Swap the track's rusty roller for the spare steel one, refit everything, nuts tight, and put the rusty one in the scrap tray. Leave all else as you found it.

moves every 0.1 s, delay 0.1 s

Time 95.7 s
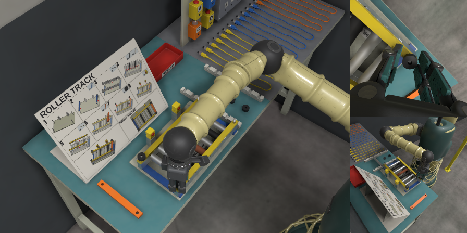C555 R505768378500600500463500407034e577726473

R500499500500553500500e505485499
R500500499500552500500e505485499
R500500500500552500500e505485499
R500499500500553500500e505484498
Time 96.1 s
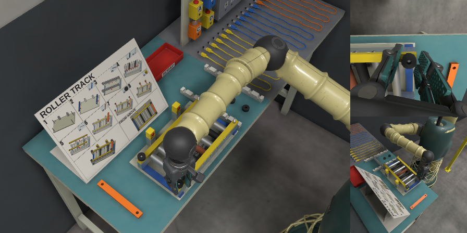C555 R505768378500600500408500461034e579720472

R500499500500553500500e506484498
R500499500500552500500e506483497
R500500500500552500500e506483497
R500499499500553500500e506482496
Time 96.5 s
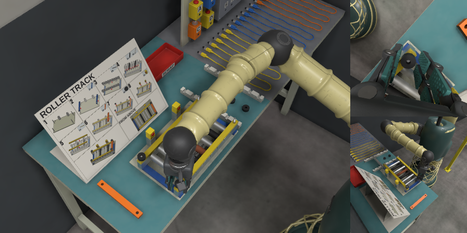C555 R505768378500600500408500539034e582712471

R500499499500553500500
R500499499500552500500e507480494
R501499500500552500500e507483495
R500500500500552500500
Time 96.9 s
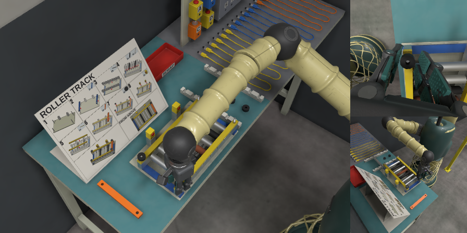C555 R505768377500600500464500593034e585704468

R500500500500552500500e508479491
R500499499500553500500e508480492
R500499500499554501500e509478490
R500499500500554500500e510476488
